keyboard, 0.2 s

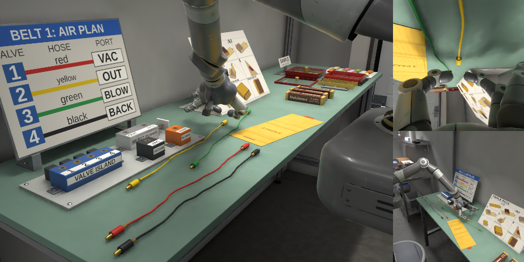R 98 362 1195, 23 75 62, -88 -11 47, 22, tips 0 -24 158, 30 124 158, 0 21 160, -30 125 157. Camera 406, 0 34 94, 100 -1 0

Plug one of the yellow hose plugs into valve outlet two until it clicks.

> a1 f4
